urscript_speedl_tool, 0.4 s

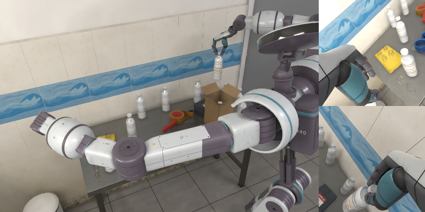R 394 689 1703, -1 100 1, -80 -1 60, 18, tips 22 37 153, 30 73 154, 6 77 155. L -496 833 940, 0 100 -1, 3 -1 -100, 35, tips 21 -30 153, 30 -85 154, 6 -86 154. Base. Camera 1942, -3 55 83, 100 5 0

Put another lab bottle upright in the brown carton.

speedl(in_tool([0.164, -0.088, -0.111, -0.01, 0.01, -1.04]), a=5) # right
rq_move(249) # right
set_thumb([0.000, 0.000, 0.000]) # right
set_index([0.000, 0.000, 0.000]) # right
set_middle([0.000, 0.000, 0.000]) # right
speedl(in_tool([0.000, 0.000, 0.000, 0.00, 0.00, 0.00]), a=5) # left
rq_move(180) # left
set_thumb([0.000, 0.000, 0.000]) # left
set_index([0.000, 0.000, 0.000]) # left
set_middle([0.000, 0.000, 0.000]) # left
set_base([0.000, 0.000, 0.000])
